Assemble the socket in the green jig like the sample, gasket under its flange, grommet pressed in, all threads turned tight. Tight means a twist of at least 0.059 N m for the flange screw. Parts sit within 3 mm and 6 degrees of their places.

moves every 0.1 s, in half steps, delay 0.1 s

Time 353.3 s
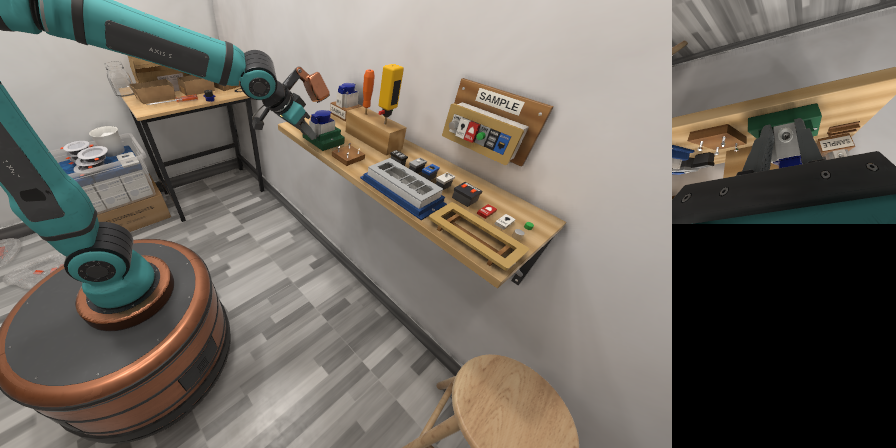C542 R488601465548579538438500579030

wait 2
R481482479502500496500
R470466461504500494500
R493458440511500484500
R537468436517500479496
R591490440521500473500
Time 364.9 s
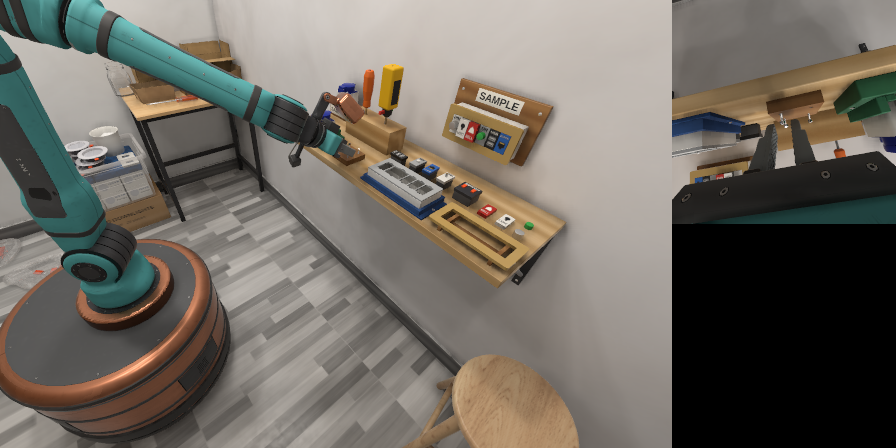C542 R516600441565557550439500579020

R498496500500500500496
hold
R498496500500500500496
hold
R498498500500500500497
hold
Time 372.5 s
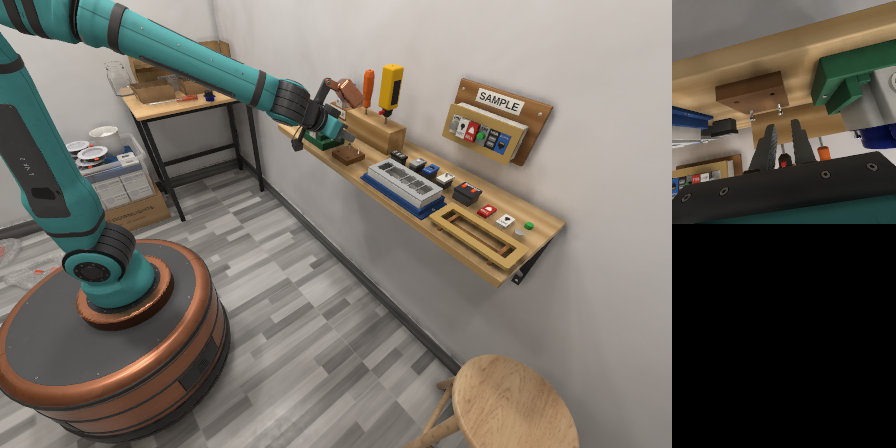C542 R517597454565557550439500579021

R498498500
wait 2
R502504502
R506512506
R506516506
R504516504
hold
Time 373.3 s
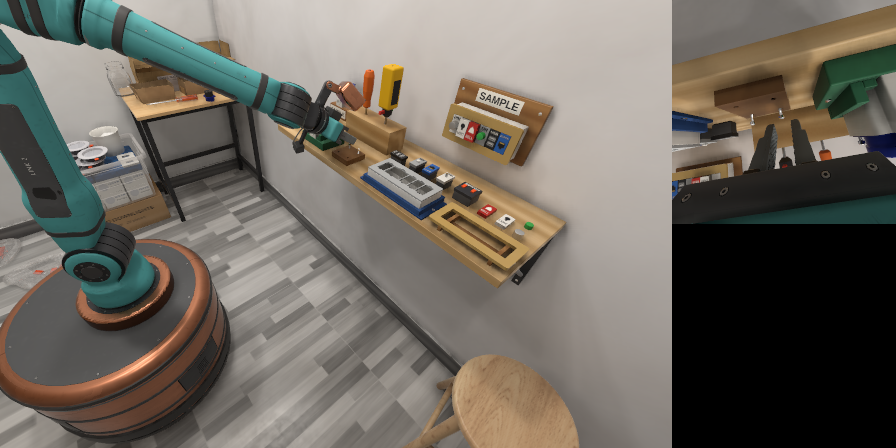C542 R518599455565557550439500579021

R498502500
hold
hold
R498498500500500500496
hold
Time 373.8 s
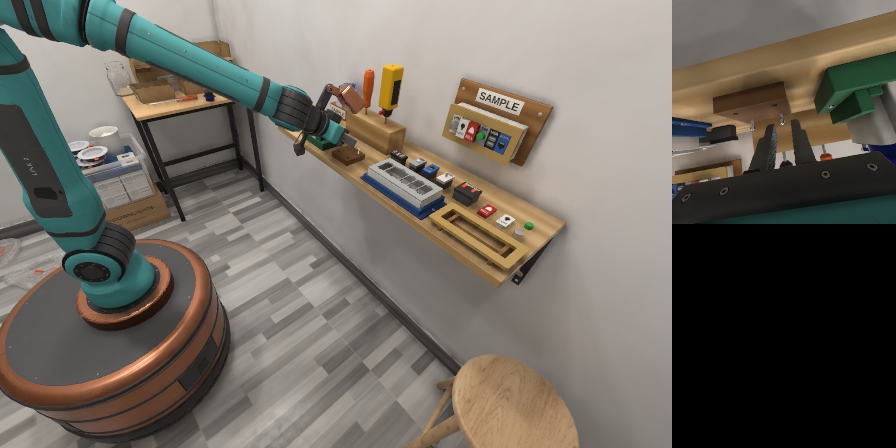C542 R518600455565557550439500579017

R498498500500500500496
hold
R498496500500500500497
hold
R498496500500500500497
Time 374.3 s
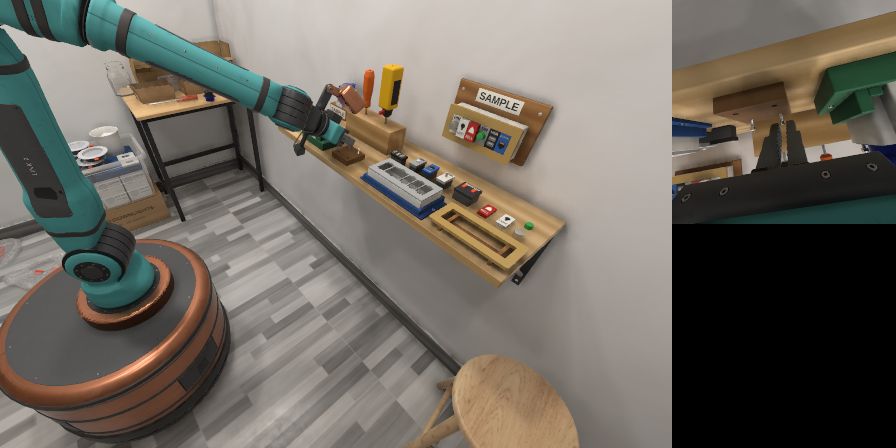C542 R518600455565557550439500579009

hold
hold
hold
hold
hold
R498492500
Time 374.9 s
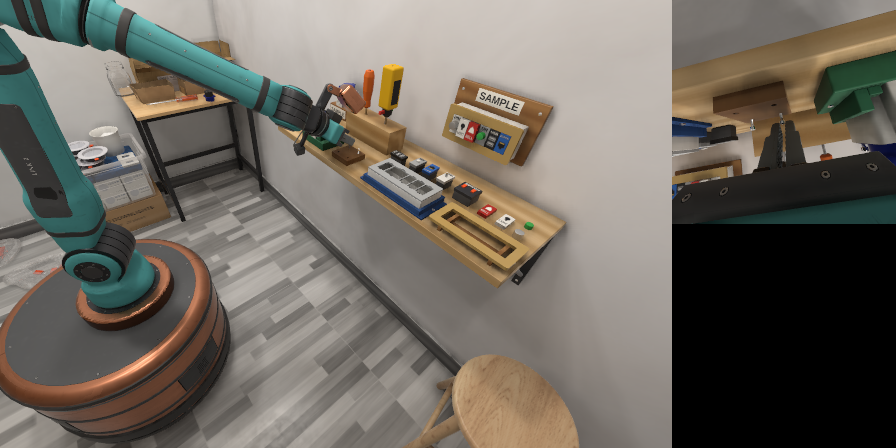C542 R518600455565557550439500579006

R498486500
R498480500
R498476500
R496460502
R490442508
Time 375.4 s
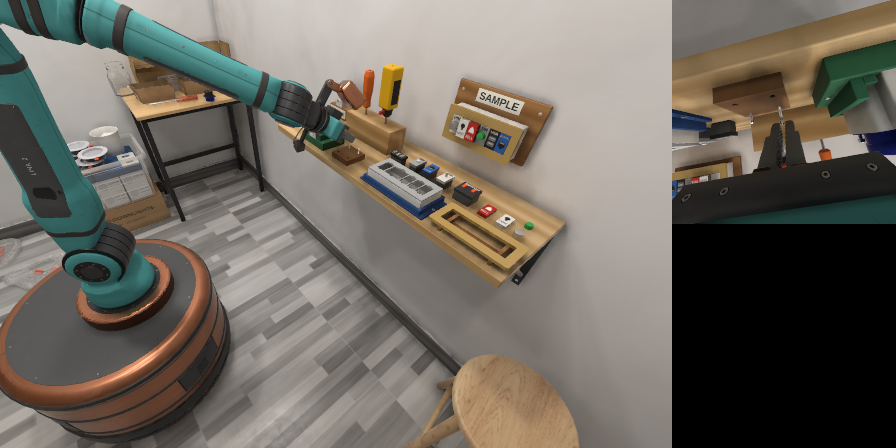C542 R518596455565557550439500579006

R473420523
R454412538
R433410551
R421420558500498500500
R409444560
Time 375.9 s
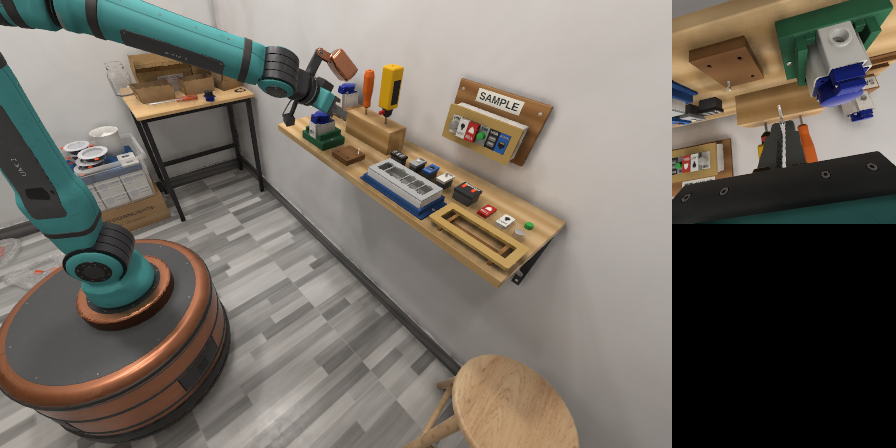C542 R508579463565557550439500579006

R403474559
R412498548
R428510537
R457510520
R480506509
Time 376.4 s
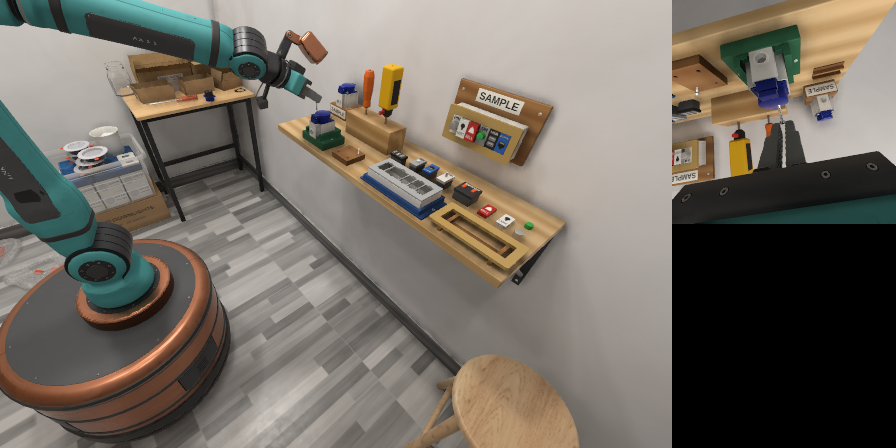C542 R492577473565557550438500579006

hold
hold
hold
R498504500502500498500
R498514500504500494500
R496522500506500492500
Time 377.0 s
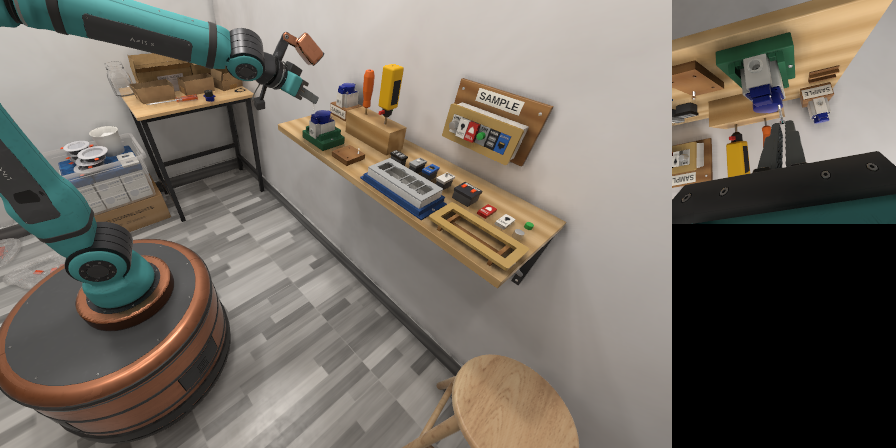C542 R491578474565557551438500579006

R498524498
R498520498504500496500
R498516498
R498512498502500498500
R498508500
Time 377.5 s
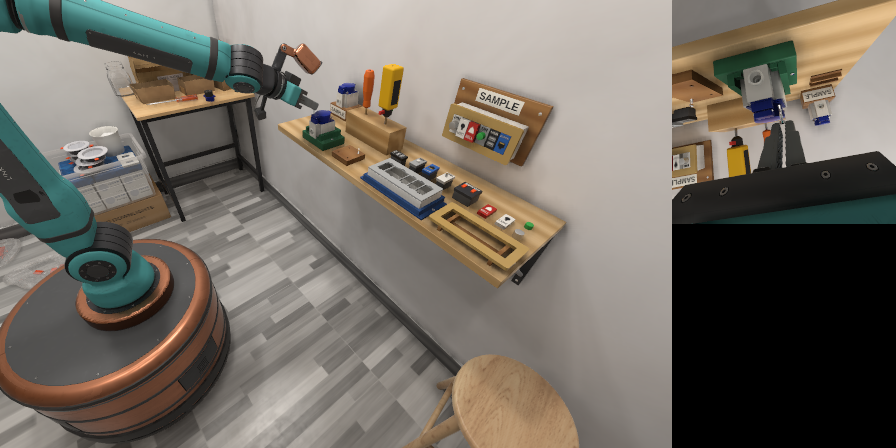C542 R491583474567553553438500579006

hold
R498500500
hold
hold
R498498500500500500509
hold
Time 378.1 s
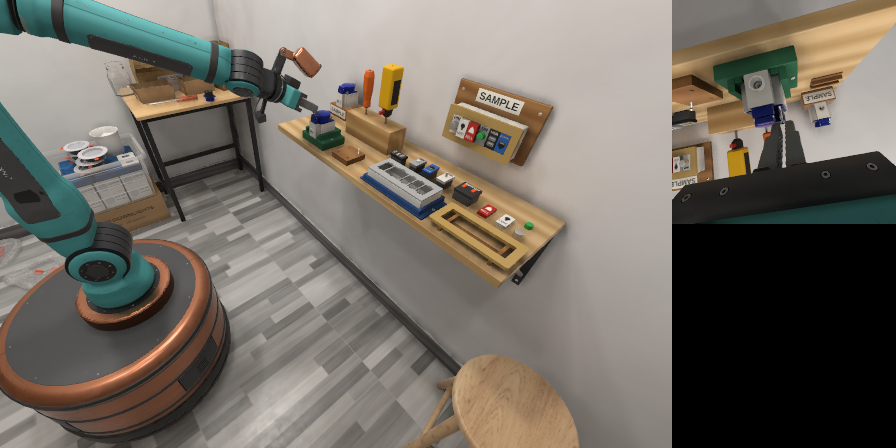C542 R491584474567552553438500579006

hold
hold
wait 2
R498484498
R502472496
R519474481
